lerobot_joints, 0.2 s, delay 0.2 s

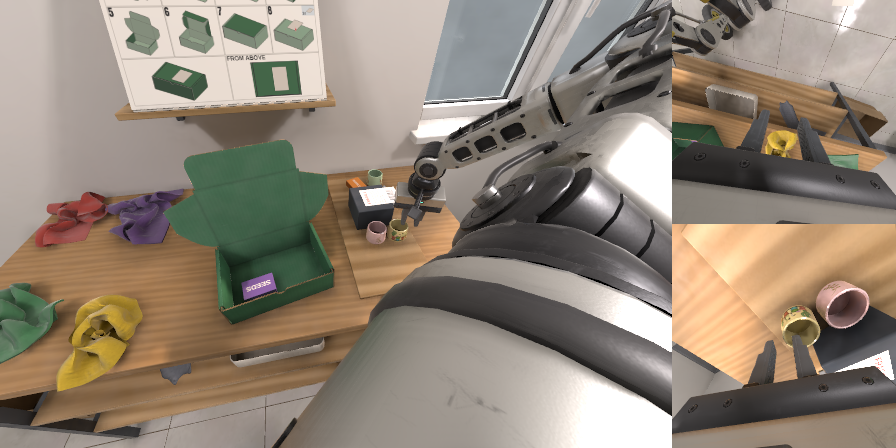R joints 26 109 -69 110 81 -42 73, 245 -549 77, 8 -15 -99, 87 50 0, 24. L joints 46 74 -49 123 84 -83 6, 368 273 170, 10 -19 -98, 63 77 -9, 40. Torso joints 437. Base. Head -49 45. Camera 94 -62 532, 46 -53 -71, -75 -66 0
{"right_j1.pos": 25.7, "right_j2.pos": 109.0, "right_j3.pos": -69.4, "right_j4.pos": 110.2, "right_j5.pos": 80.9, "right_j6.pos": -41.6, "right_j7.pos": 73.1, "right_grip.pos": 22, "left_j1.pos": 46.5, "left_j2.pos": 73.6, "left_j3.pos": -49.1, "left_j4.pos": 123.5, "left_j5.pos": 83.6, "left_j6.pos": -82.8, "left_j7.pos": 6.2, "left_grip.pos": 37, "t1.pos": 436.9, "forward.pos": 0.0, "left.pos": 0.0, "turn_left.pos": 0.0, "pan.pos": -49.0, "tilt.pos": 45.0}

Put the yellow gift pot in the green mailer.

{"right_j1.pos": 24.5, "right_j2.pos": 105.8, "right_j3.pos": -70.8, "right_j4.pos": 108.0, "right_j5.pos": 77.5, "right_j6.pos": -39.5, "right_j7.pos": 75.4, "right_grip.pos": 22, "left_j1.pos": 46.4, "left_j2.pos": 73.7, "left_j3.pos": -49.1, "left_j4.pos": 123.5, "left_j5.pos": 83.6, "left_j6.pos": -82.8, "left_j7.pos": 6.1, "left_grip.pos": 37, "t1.pos": 437.0, "forward.pos": 0.0, "left.pos": 0.0, "turn_left.pos": 0.0, "pan.pos": -48.8, "tilt.pos": 45.0}
